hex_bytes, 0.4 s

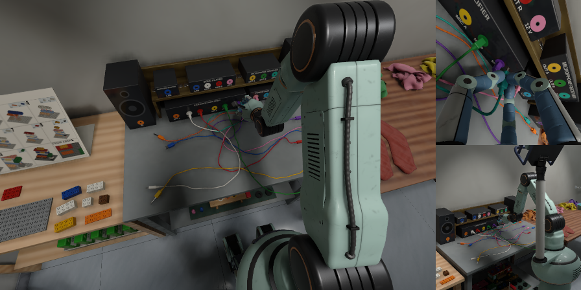R 119 598 595, -21 47 85, 79 -42 44, 6, tips 0 -15 146, 5 2 145, -11 8 146. Base. Head -15 58. Camera 714, 0 85 53, 100 0 0

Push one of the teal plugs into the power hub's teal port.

586B7298F61B708913FFF800800800800800800800800800800800800800800
